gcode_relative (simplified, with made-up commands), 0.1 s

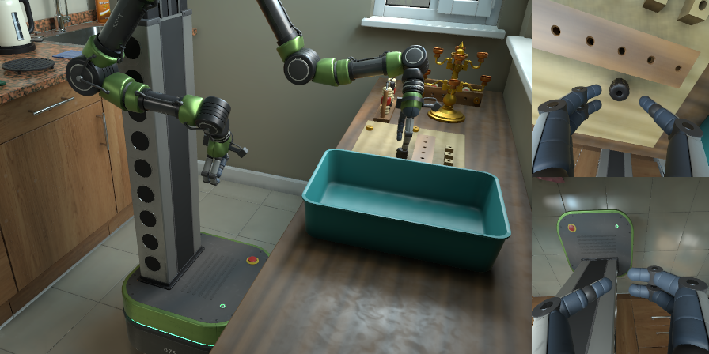R 142 -147 743, -13 -1 -99, 6 -100 0, 19, tips 0 -19 130, 12 18 131, -12 17 130. L 624 164 829, 0 0 -100, 18 -98 0, 52, tips 0 35 146, 12 -34 147, -12 -33 146. Base. Camera 680 -1215 1376, -30 83 -46, 94 35 3

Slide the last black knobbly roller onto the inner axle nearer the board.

T1 G91 G1 X0.0 Y0.0 Z0.0 A0.0 B0.0 C0.0 S19.3
T2 G91 G1 X-0.2 Y0.2 Z-10.8 A0.0 B0.0 C0.0 S46.7
T2 M100 (thumb) 0.0 -4.2 0.0
T2 M100 (index) 0.0 5.1 0.1
T2 M100 (middle) 0.0 3.9 0.1
